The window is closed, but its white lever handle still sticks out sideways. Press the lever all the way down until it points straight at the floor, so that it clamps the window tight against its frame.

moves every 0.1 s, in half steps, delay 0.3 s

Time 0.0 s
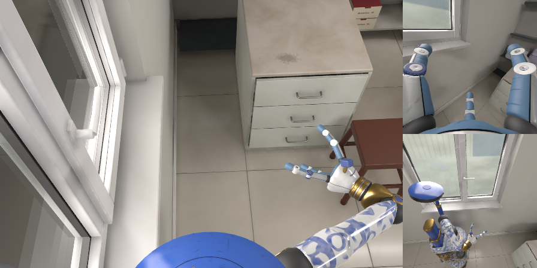C556 R558747396426507567565537567142t500418647i571541647m429541647e536726311

hold
R488488501498496502500
R468472502496492506500
R448454503493486513500
R434440504491482517500
R426434505491480517500
R422432505491480517500
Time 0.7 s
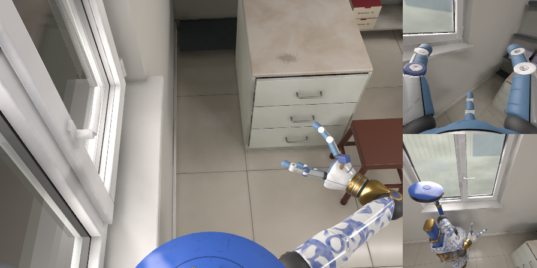C556 R553742396423506564560540569142t500418647i571541647m429541647e536727309

R422430505491480519500
R424432505489478519500
R424432505491478519500
R424432505491480519500
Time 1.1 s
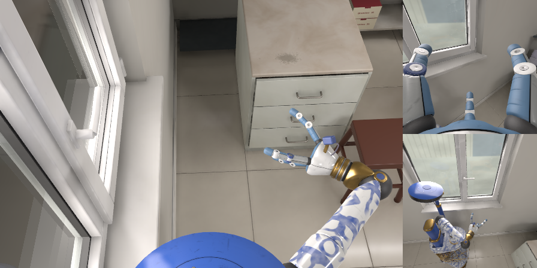C556 R536728397414501552544552573142t500418647i571541647m429541647e536728304

R422432505491480519500
R422432505491480519500
R422432507491480519500
R424432507491480519500
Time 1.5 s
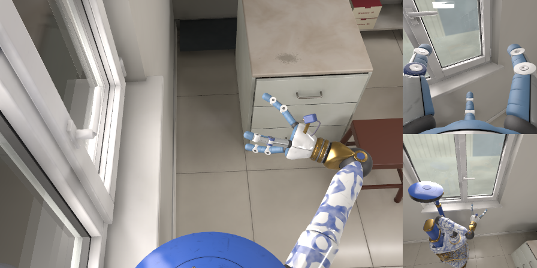C556 R519713397408493538525563574142t500418647i571541647m429541647e537728304

R424434507489480519500
R420432507489480521500
R422434507491480521500
R422434507491480519500
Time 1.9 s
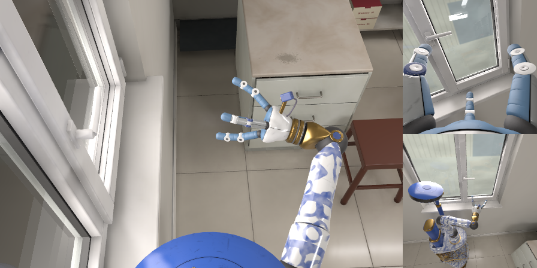C556 R502697397404483524505570571142t500418647i571541647m429541647e537727307

R420432507491480519500
R420432507489480519500
R428440509489482519500
R436446508493484516500
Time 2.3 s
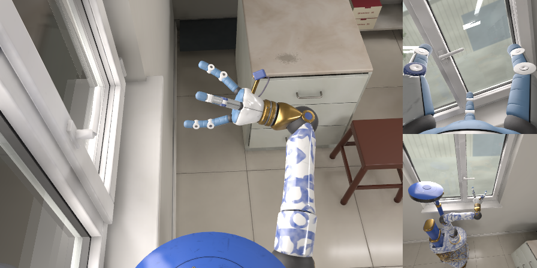C556 R485682398405472510485575564142t500418647i571541647m429541647e536726314

R450458505495488512500
R464470506495492510500
R480482503
R492494503
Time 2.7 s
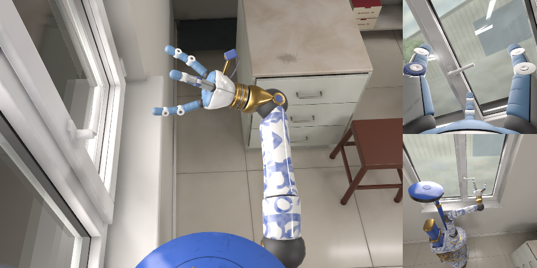C556 R470669398408461499467577556142t500418647i571541647m429541647e532725323

R500498502500500502500
hold
hold
R492490501
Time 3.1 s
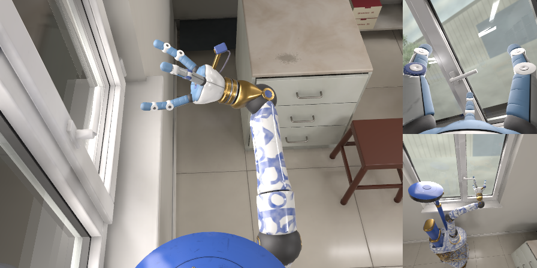C556 R466666399409458497463576553142t500418647i571541647m429541647e531725326

R478474499
R462460501
R450450501
R440448502
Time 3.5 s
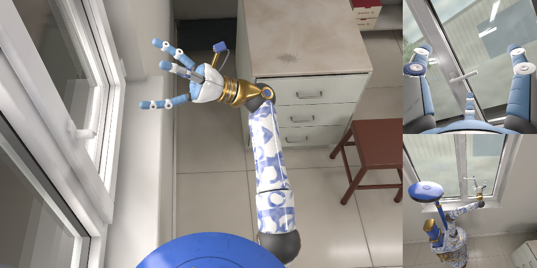C556 R465664399409458497463576553142t500418647i571541647m429541647e530725327

R436450502
R440458500
R448470499
R454484499
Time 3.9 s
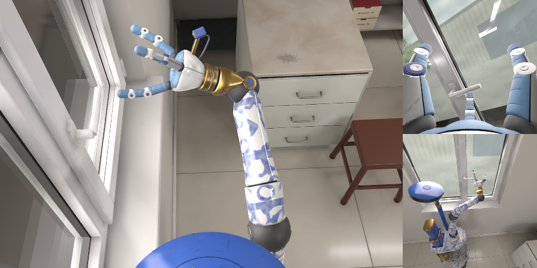C556 R453654399409458497463576553142t500418647i571541647m429541647e526726334

R460494501500502500500
R470502500
R478510499
R484520501
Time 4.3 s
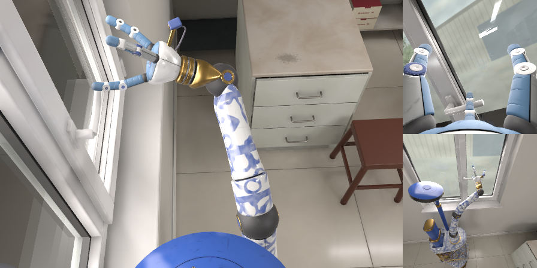C556 R442649399409458497463576553142t500418647i571541647m429541647e520728342

R488526501
R492528503498498500500
R490532503494496498500
R486538505490496499500m494506497
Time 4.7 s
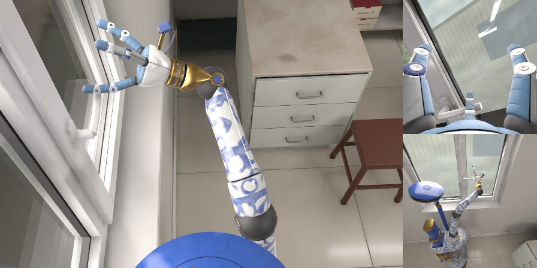C556 R438652399409458498463576553142t500418647i571541647m429541647e519728342

R484544505488494497500m489512494
R482550503486492497500m481517492
R482556501484492497500m473525488
R482560495484492495500m465534485
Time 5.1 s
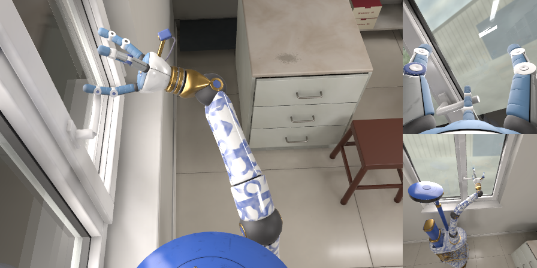C556 R437657399410457498462579547133t500418647i571541647m445523653e521727338

R481560487484490495500m459539481
R479560479482490495500m455543476
R476558472482490495500m451544471
R476554464482490495500m449542468
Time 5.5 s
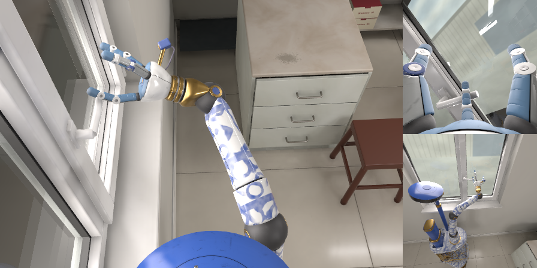C556 R437666400409458499460586533126t500418647i571541647m453515654e523726334

R475548458482490495500m453539468
R477542451482490495500m457534468
R479536449482490497500m461529469
R480532447482490499500
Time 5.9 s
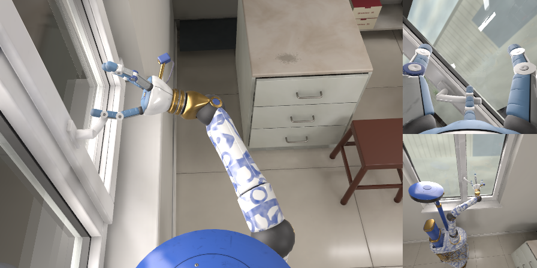C556 R436676398408460499461591516138t500418647i571541647m442534652e527726329

R482528445480490499500m463521471
R484520443486494499500m463519472
R486512443492496499500m464516472
R486506443m466514474
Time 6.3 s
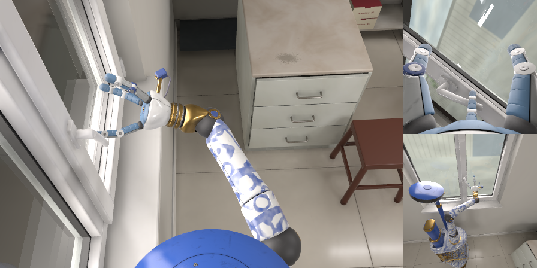C556 R435683392408462498462592499142t500418647i571541647m436546648e530725324

R488502443498498500500m465512474
R488498445m465512475
R489496451m466510476
R489494455m465509476
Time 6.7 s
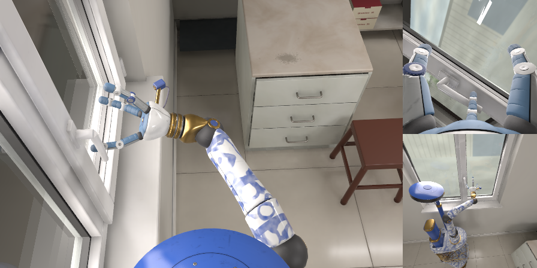C556 R434685387407463498463593493142t500418647i571541647m434549647e533726319

Rm464508476
Rm462508476
Rm460508475
Rm459507475
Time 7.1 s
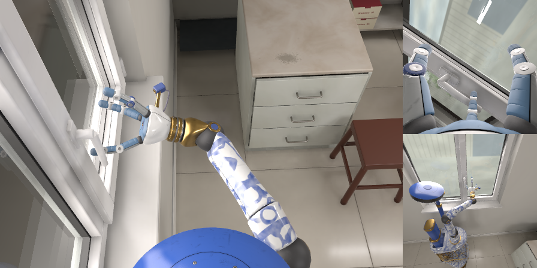C556 R434685384407464498464593494142t500418647i571541647m438548648e534726317

R486496473
R484496495m458506474
R485492513m460506475
R488488527
R498484530m475506481
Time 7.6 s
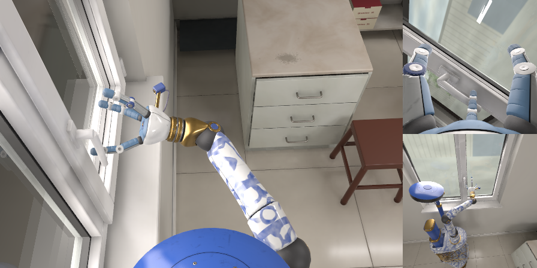C556 R434686385407464497464593495142t500418647i571541647m436546648e534726317

R508482534m485503488
R528486532m494498496
R548494527m502494503
R567500520m516494512
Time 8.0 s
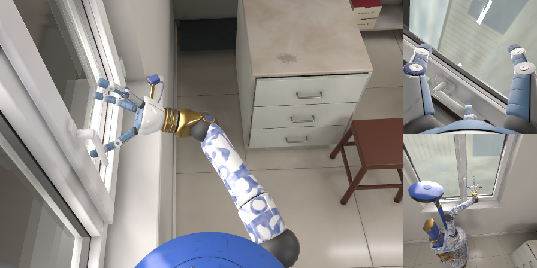C556 R431684391407463497463593494142t500418647i571541647m406549633e529725324

R579506513m524493516
R587510508m523496514
R589514506m515497508
R579516507m508499504
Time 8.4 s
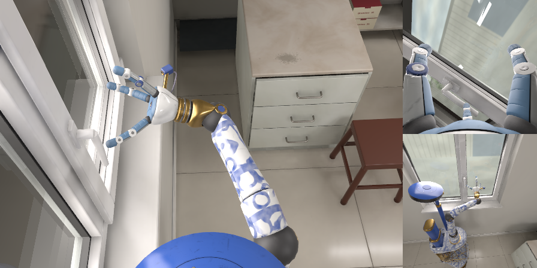C556 R441682397407463498463593493142t500418647i571541647m405545633e529725325

R567516508
R544512503
R520504501
hold
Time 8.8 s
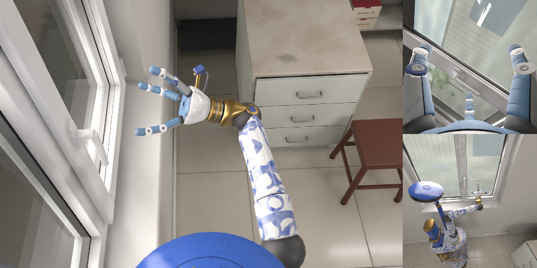C556 R459685399407463498463593493142t500418647i571541647m427541646e532725322

R498500502
hold
hold
hold
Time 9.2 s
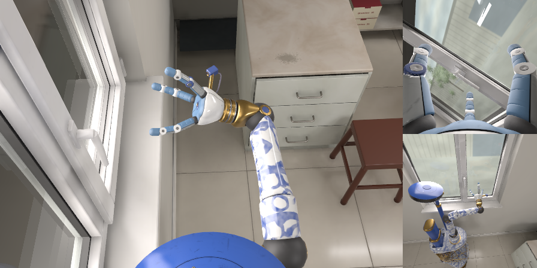C556 R465687399407463498463593493142t500418647i571541647m429541647e533725321

hold
hold
hold
hold
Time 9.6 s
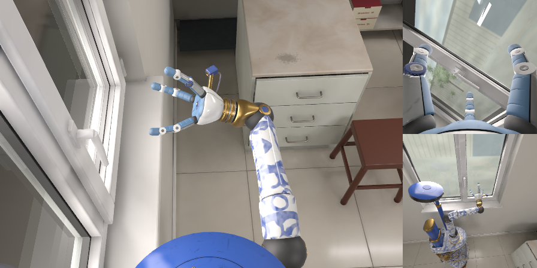C556 R465687399407463498463593493142t500418647i571541647m429541647e533725322

hold
hold
hold
hold
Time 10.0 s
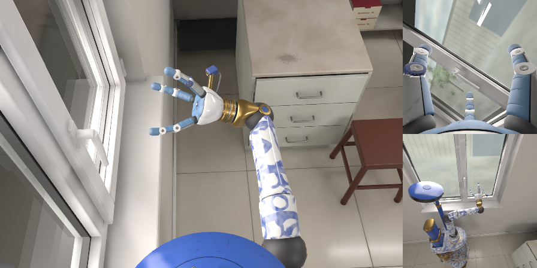C556 R465687399407463498463593493142t500418647i571541647m429541647e533725322

done
